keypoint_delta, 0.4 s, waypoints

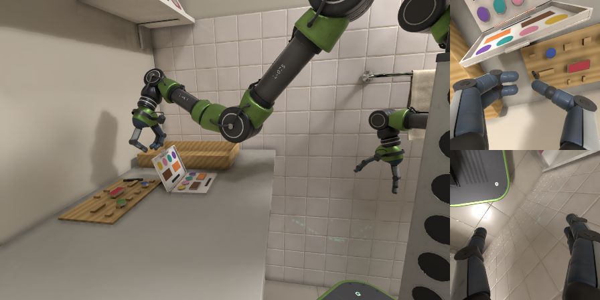R 568 392 889, -17 95 26, -53 -31 79, 126, tips 0 -75 146, 12 74 147, -12 74 147. L -272 214 818, -1 100 3, -58 2 -82, 19, tips 0 18 130, 12 -17 131, -12 -17 130. Base. Camera 1130, -1 26 96, 100 5 0

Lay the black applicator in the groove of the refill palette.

R500500500i500500500m500500500 L422537498521500501482499506t500500500i500500500m500500500 B500500500
